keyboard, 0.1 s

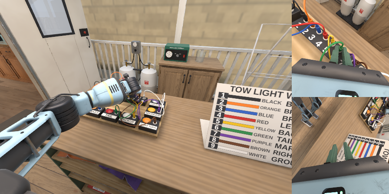R 427 251 119, -52 81 27, -43 -52 73, 21. L -100 430 644, -16 69 71, 97 -1 23, 12. Base. Head 17 35. Camera 1363, 0 58 82, 100 0 0

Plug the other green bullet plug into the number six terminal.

L> x12
